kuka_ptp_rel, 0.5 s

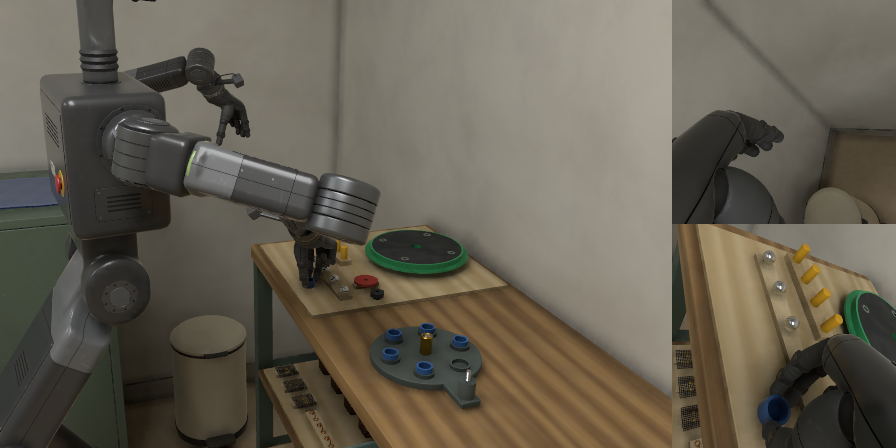R joints 78 46 -108 123 -144 48 -123, 374 -82 29, 0 0 -100, 75 66 0, 20, tips 15 30 124, 24 66 125, 6 64 125, -10 40 63, -21 39 56. L joints 32 80 -18 123 56 -91 64, 400 429 224, 0 0 -100, -85 -53 0, 96, tips 15 12 123, 21 -106 124, 4 -106 125, -13 -107 122, -28 -104 102. Torso joints 356. Base. Camera -252 -1316 668, 46 82 -35, 88 -48 3

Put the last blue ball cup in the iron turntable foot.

R: PTP_REL {A1 8.64, A2 3.67, A3 0.04, A4 3.44, A5 9.53, A6 1.16, A7 -2.72}
R: GRIP(5.4)
R: SET_ring({ring_x 0.2, ring_y 0.9, ring_z -4.3})
R: SET_little({little_x -0.3, little_y 0.6, little_z -3.6})
